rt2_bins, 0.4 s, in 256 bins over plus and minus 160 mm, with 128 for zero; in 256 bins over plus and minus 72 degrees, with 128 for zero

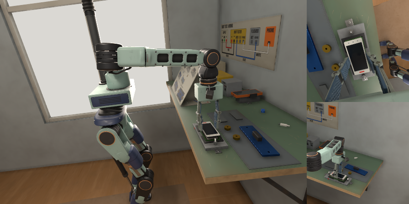R 439 -318 56, 0 0 -100, -100 -1 0, 53. Base. Camera 232 -957 436, -2 93 -36, 99 -3 -12

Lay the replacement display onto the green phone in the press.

0 128 128 122 128 128 128 165 128 128 128
